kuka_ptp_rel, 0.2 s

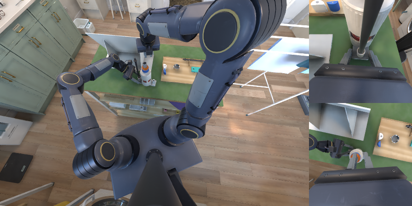R joints -46 24 -35 99 -18 49 31, 504 -153 247, 32 -6 -95, -17 -98 0, 21. L joints 6 81 37 56 -16 69 -102, 524 -71 18, -39 -59 -70, -83 55 0, 51. Torso joints 530. Base. Camera 27 -20 698, 36 -13 -92, -34 -94 0

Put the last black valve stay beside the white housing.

R: PTP_REL {A1 9.65, A2 0.66, A3 3.34, A4 -3.43, A5 4.91, A6 3.94, A7 -15.30}
L: GRIP(41.3)
